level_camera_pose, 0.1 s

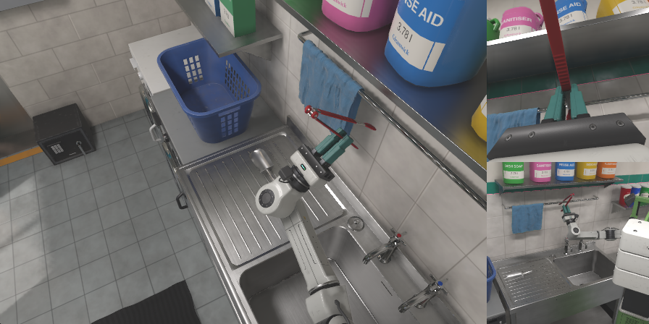R 196 581 522, 69 -65 32, 43 0 -90, 15. Camera 1950, -4 78 62, 100 5 0
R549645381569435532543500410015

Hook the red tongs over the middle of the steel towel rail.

R552642383569435533543500410000
